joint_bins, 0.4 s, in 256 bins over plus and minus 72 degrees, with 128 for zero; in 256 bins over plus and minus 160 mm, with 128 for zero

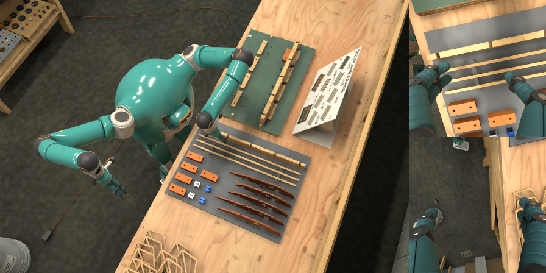R joints 101 131 -57 118 125 -111 10, 225 -455 236, 4 3 -100, 98 18 5, 126, tips 0 -75 146, 12 74 147, -12 74 147. L joints 135 41 -98 109 -58 85 90, 345 43 110, -2 26 -97, 100 7 0, 87, tips 0 52 145, 12 -51 147, -12 -51 147. Torso joints 466. Base. Camera 930 -514 1681, -35 29 -89, 72 69 -6

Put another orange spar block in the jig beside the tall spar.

128 128 128 128 128 128 128 255 128 128 128 128 128 128 128 128 128 130 104 128 109 136 126 146 177 128 128 128 128 128 128 128 128 128 128 128 128 128
